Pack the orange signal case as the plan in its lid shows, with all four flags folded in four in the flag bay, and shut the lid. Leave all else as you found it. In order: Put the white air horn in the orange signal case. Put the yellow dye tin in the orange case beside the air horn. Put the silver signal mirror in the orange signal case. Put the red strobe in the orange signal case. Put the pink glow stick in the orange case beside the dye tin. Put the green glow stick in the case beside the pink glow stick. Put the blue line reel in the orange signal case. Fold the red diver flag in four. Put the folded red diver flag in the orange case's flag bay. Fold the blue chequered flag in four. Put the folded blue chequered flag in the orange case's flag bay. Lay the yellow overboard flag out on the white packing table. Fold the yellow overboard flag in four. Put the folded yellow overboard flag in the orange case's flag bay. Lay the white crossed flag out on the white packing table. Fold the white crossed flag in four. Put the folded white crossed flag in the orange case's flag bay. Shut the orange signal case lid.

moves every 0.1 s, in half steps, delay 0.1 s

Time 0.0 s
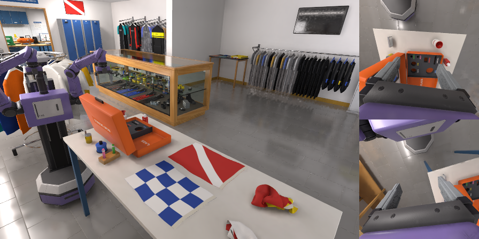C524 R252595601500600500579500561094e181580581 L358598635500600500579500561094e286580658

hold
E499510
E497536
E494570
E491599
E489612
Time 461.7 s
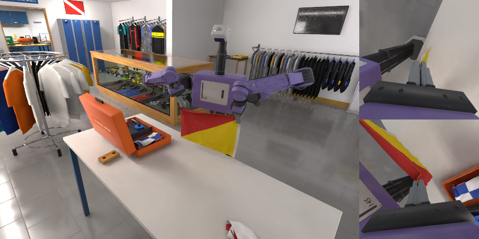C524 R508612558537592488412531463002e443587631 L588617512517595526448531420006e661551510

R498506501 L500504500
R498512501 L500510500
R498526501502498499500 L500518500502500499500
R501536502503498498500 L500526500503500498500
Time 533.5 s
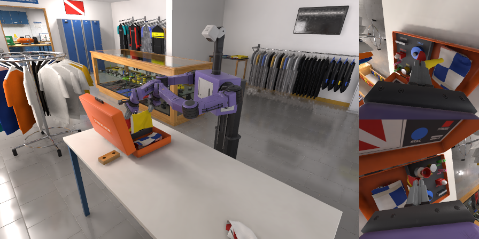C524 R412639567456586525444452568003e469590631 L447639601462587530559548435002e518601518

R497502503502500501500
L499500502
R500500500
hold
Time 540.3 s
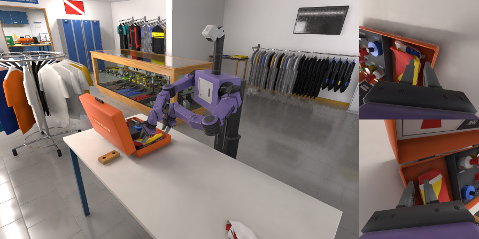C524 R443664536455588515444459572026e483602610 L478664571468591528563542435026e545611488

R549426483e499470493 L549426483
R557426482e502472490 L556426483
R558432482e506476487 L558432482
R553440484e506476492 L555440485
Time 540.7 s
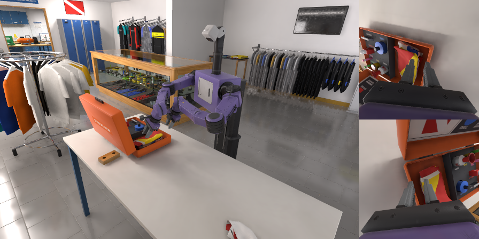C524 R450652533454588514444459572026e482597609 L485652568468590528563543435026e548605483

R542454488e506480492 L544454489
R532466492e505488494 L532468492
Re503494497 L518482495
hold
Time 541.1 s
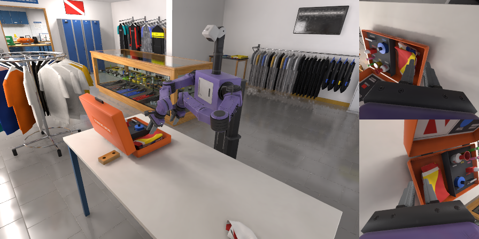C524 R457645531454588514444459572026e483594608 L492645566468590528563542435026e553601479

R503498499
hold
hold
hold
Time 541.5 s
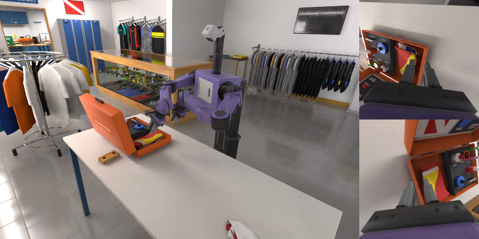C524 R458645531455588515444459572026e484594607 L493645566468591528563542434026e553600479

R502498501501502498500 L506498492501502498500
R502498501499504497500 L511498481499506497500
R506498501500508496500 L522496461495510496500
R509498500499510493500 L532496442494516493503e556490477
R513496499500514491500 L546496422492520490500e577484471
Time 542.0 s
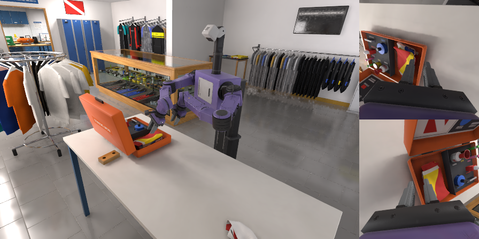C524 R458644531456588515444460573026e484593607 L494644563470591528562541433026e556599477

R516496498499516488500 L554496408490524489500e593482469
R516496498499518487500 L560496400489526486500e598474472
R516496498498520486500 L560494395489526486500e600470477
R516496498498520486500 L561494394489528486500e596472486
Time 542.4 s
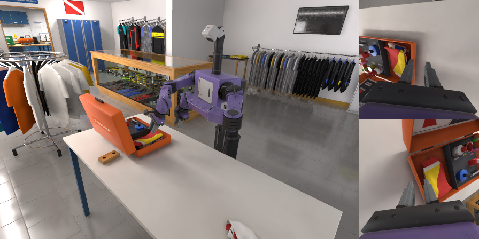C524 R460644531462591518448463577026e485593605 L501644550477594526555535424029e569596473

R516496498499520487500 L561494394489528486503
R516496498499520487500 L562494392489528486500
R518494499499520487500 L562492392489528486500
R518494499498520486500 L562492392489528486500
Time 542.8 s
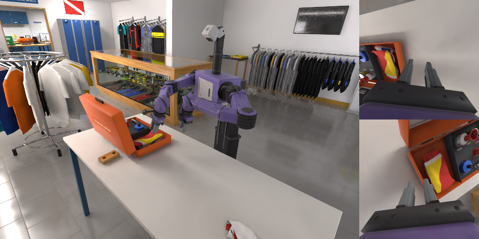C524 R462643531471593521454467583026e488592603 L510643534487596523546527415032e584592470

R518494499499520487500 L562494392489528486503
R516496498499520487500 L560494391487528485500
R518496499498520486500 L561494389487528485500
R519496497496522485500 L560496386486528487500
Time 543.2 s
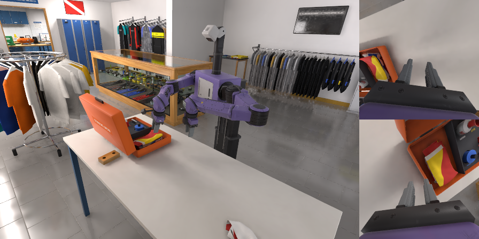C524 R465643530480595523461471587026e490591601 L519642517497598519534519408035e597588471

R521496498494524484500 L559498384485528489503
R522496499492526483500 L558502379483530490500
R524496500490528483500 L558504375482532492500
R527496499488530484500 L556506370481532494500
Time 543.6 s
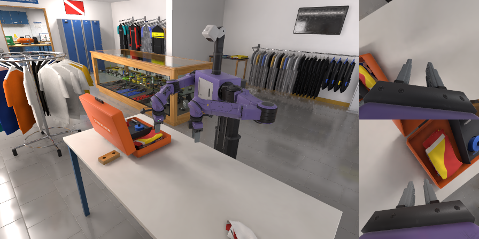C524 R468642530491597522470476592026e491590600 L528641499505599512521510403038e607586473

R529496500486532483500 L555508367480534495500e552486526
R529496498484532482500e468512532 L554508364477534496500e549484527
R529496500485534480500e468516532 L554510364477534496504
R529496498485534480500 L554508364477532496500
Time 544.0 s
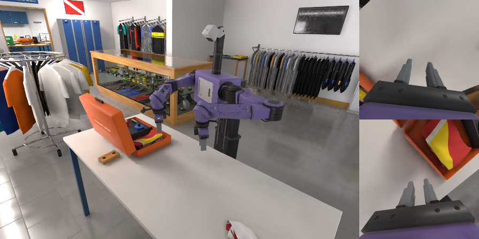C524 R472641530502599515484485598026e486591604 L536642479508600501503500400038e615584477

R529494498485534480500 L553508366477532496500
R528494497484532482500 L553508366477532496500
R529494498484532482500 L554508364477534496500
R529494498485532480500 L553508366477534496500
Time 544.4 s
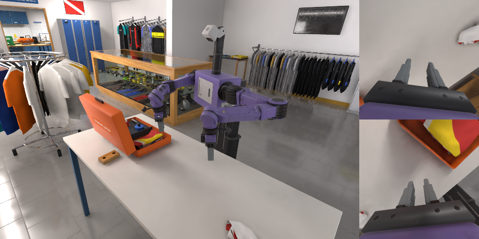C524 R477641529514599505501495600026e482593609 L544644459508599488486489402042e621583480

R528494497485532480500 L552508365477534496504
R528494497486532478500e477526536 L548512368477532496500
R528496495487532479500 L545516371480530495500
R531496494488530477500 L539522375480526495500
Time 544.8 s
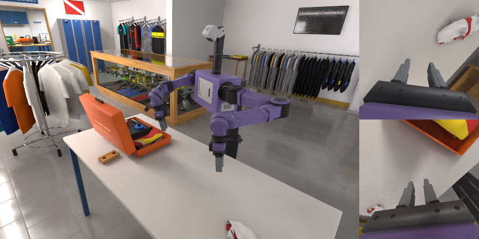C524 R481640529524597493518502598026e477596615 L551645438507597476469479407046e625583482

R534496493489528475500 L533528379481522494500
R534496493490526474500 L528534383482518492500
R534496493490524474500 L523538385484516493500
R535496491491524472500 L519540388484516493500
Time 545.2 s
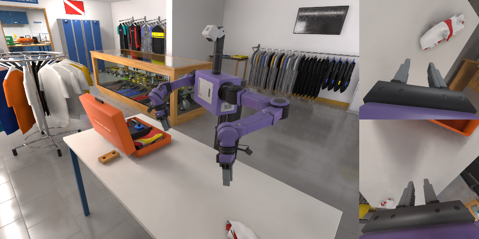C524 R486639527534593483533505594026e475600620 L557649419506594467456472414046e624584481

R536496492493524473500 L519542390484514493500
R536498492493524473500e498536523 L519542390484514491500
R536496492493522473500 L519540390484514491500
R532496492492522474500 L517538398484514491500
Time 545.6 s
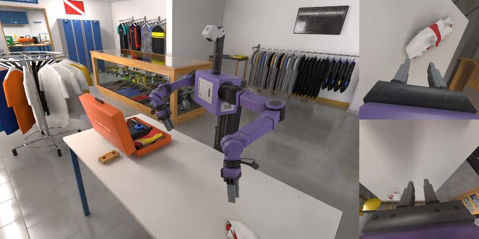C524 R492639526544586474546504589026e474604624 L560656402507591459449468420046e618586478

R527496493493518477500 L514534410485512493500
R521498496495516482500 L511526431489510495500
R516498498495510487500 L507518450491506496500
R509498500497506492500 L502510470
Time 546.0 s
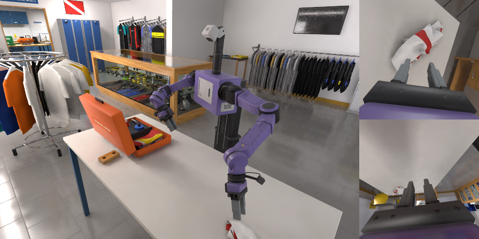C524 R496638525551579465555501583026e474609627 L562661387508588453442465426046e610588475

hold
R502500501
hold
hold
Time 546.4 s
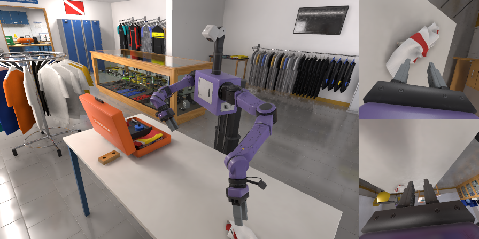C524 R497638525552577463558500582026e474610628 L562663384508587451441464428046e607588474

hold
L501504498
L501510494500500500497
L501522487
L502532481500500500497
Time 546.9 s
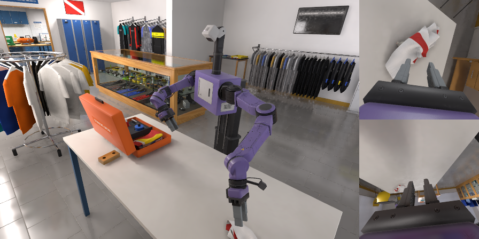C524 R498638525552577463558500582026e474610628 L563663383508587451441464428043e607588474

L504544476
L504550471
L505554469
L505552469499502502496
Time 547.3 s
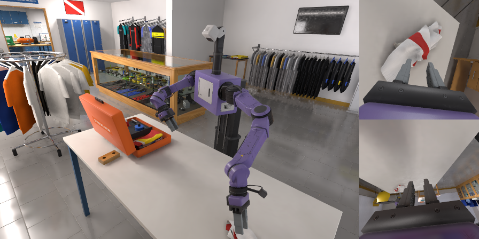C524 R498638525552577463558500582026e474610628 L563670379508587451441464428041e601590472

L504548471
L504542476
L503534479500500500500
L502526486
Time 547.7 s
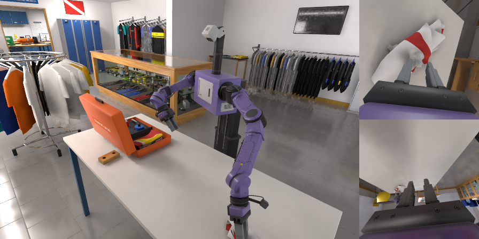C524 R498638525552577463558500582026e474610628 L564678375507587451441464428037e593594471

L500518489
L501514494
hold
hold
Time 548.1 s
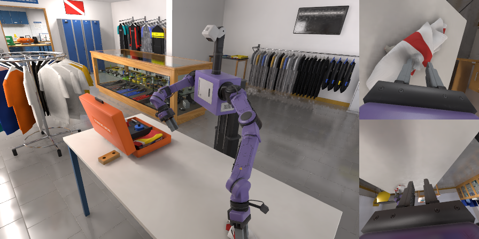C524 R498638525552577463558500582026e474610628 L564681373507587451441464428037e588598471

hold
L500500500500500500463
hold
hold
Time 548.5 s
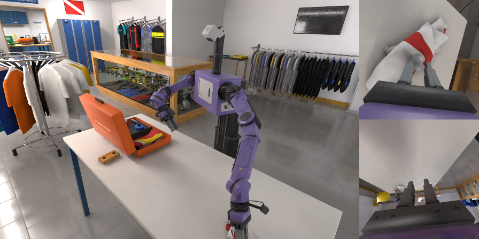C524 R498638525552577463558500582026e474610628 L564681373507587451441464428014e587598471

L500498500
hold
hold
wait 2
L500490504
